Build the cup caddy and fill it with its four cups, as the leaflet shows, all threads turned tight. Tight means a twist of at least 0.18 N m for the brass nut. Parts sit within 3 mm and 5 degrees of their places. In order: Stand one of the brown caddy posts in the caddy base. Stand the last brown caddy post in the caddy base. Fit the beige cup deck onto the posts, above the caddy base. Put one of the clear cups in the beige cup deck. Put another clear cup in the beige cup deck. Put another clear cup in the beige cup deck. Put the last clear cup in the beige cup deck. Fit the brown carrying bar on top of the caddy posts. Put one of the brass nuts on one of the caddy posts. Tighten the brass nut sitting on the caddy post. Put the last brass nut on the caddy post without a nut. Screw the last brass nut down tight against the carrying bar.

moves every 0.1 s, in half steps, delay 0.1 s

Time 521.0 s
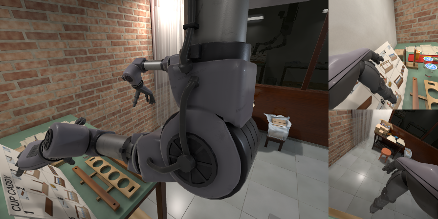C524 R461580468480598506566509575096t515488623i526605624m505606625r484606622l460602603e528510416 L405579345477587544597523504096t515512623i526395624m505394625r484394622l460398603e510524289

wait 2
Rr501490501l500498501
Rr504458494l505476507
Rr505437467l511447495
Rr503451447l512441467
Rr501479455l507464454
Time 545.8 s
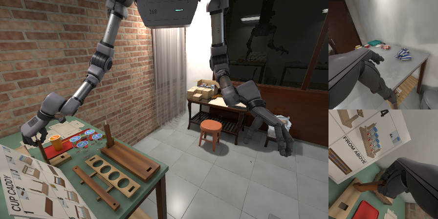C524 R343601400470593522442500419006t515533624i521555626m505555625r489540563l473538557e411518469 L579579355473587458447523582096t515512623i526395624m505394625r484394622l460398603e575524474

R500488500m500488494l500500498
R501472498r500500497l500500498
R512446489500496500500
R527428477500490500500t504528488r500501497l500501498
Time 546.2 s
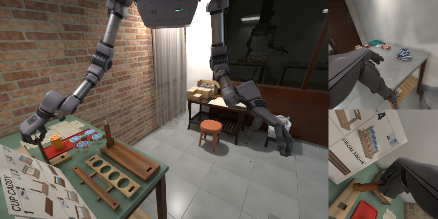C524 R343597400469593522442500419006t514533624i521555626m505555625r489540560l473538554e410517471 L579579355473587458447523582096t515512623i526395624m505394625r484394622l460398603e575524474

R542422465500484500500
R553424456500480500500
R559422450500478500500r500501498l500501498
R561424451500478500500
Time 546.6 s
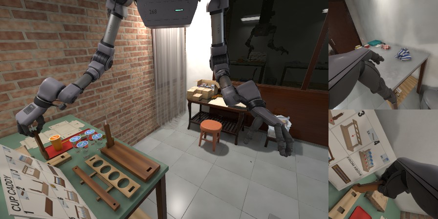C524 R352581392467593517452499412006t514534624i521555626m505555625r488541557l473539553e409517478 L579579355473587458447523582096t515512623i526395624m505394625r484394622l460398603e575524474

R558426452501478498500
R561426451501478498500
R558424452500478500500
R559424450500478500500
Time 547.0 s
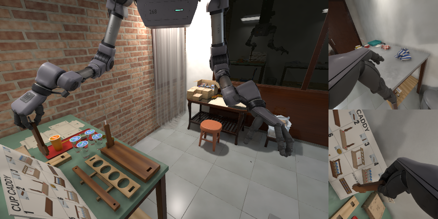C524 R366563380464593511468499405006t514534624i521555626m505555625r488542556l472540551e411518476 L579579355474587458447523582096t515512623i526395624m505394625r484394622l460398603e575524474

R554430454500478500500
R551434455500480500500
R542446465501484498500
R536456471501488498500
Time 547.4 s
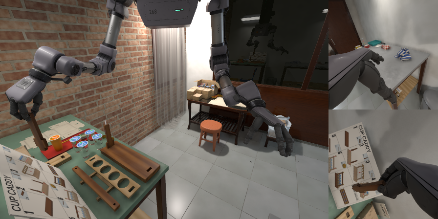C524 R375551372463593507481499402006t514534624i521555626m505555625r488542556l472540551e414519471 L579579355474587458447523582096t515512623i526395624m505394625r484394622l460398603e575524474

R522470481500492500500
R515482488500494500500
hold
hold
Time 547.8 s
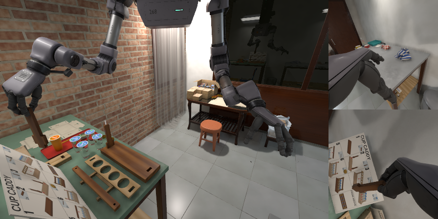C524 R380545368462593505487500401006t514534624i521555626m505555625r488542556l472540551e417520466 L579579355473587458447523582096t515512623i526395624m505394625r484394622l460398603e575524474

R500500500
hold
hold
B494499505
B485496515
